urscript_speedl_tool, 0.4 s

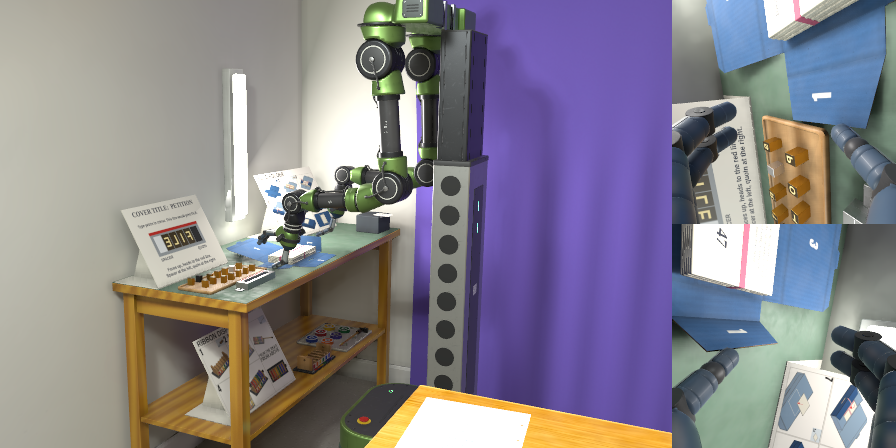R -90 519 2717, -79 62 2, -62 -79 2, 78, tips 0 -48 145, 12 48 147, -12 48 147. L -226 557 2383, -59 62 52, 46 79 -41, 80, tips 0 50 146, 12 -48 147, -12 -48 147. Base. Camera 618, 0 19 98, 100 -1 0

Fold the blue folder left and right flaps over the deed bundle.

speedl(in_tool([0.000, 0.000, 0.000, 0.00, 0.00, 0.00]), a=5) # right
rq_move(90) # right
set_thumb([0.000, -0.005, 0.003]) # right
set_index([0.000, 0.000, 0.000]) # right
set_middle([0.000, 0.000, 0.000]) # right
speedl(in_tool([0.040, -0.060, -0.028, 0.01, 0.02, 0.01]), a=5) # left
rq_move(93) # left
set_thumb([0.000, 0.000, 0.000]) # left
set_index([0.000, 0.000, 0.000]) # left
set_middle([0.000, 0.000, 0.000]) # left
set_base([0.000, 0.000, 0.000])
